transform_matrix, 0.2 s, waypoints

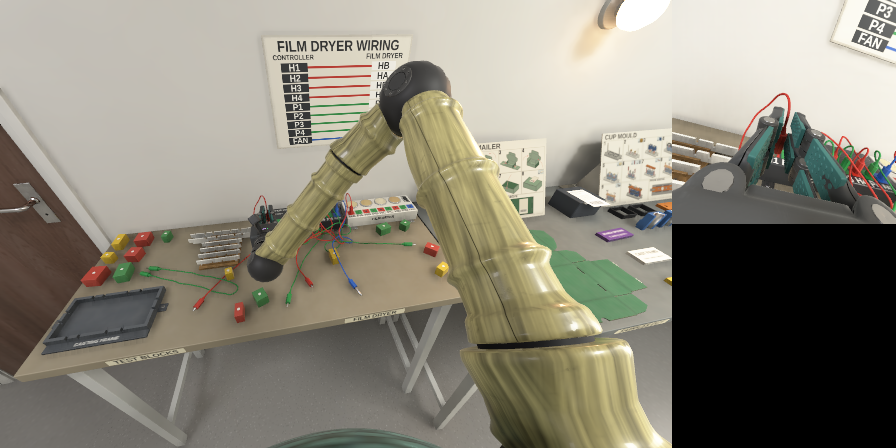R 833 -7 131, 99 -10 -4, -10 -100 -1, 13. Base. Head -17 38. Camera 133 -25 610, 75 -23 -61, -29 -96 0
matrix: 0.038 -0.098 0.994 0.833 -0.012 -0.995 -0.098 -0.007 0.999 -0.008 -0.039 0.131; gripper: 0.013
base: 0.000 0.000 0.000
head: -0.294 0.662

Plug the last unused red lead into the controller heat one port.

matrix: 0.062 -0.093 0.994 0.870 -0.004 -0.996 -0.093 -0.013 0.998 0.002 -0.062 0.109; gripper: 0.000
base: 0.000 0.000 -0.001
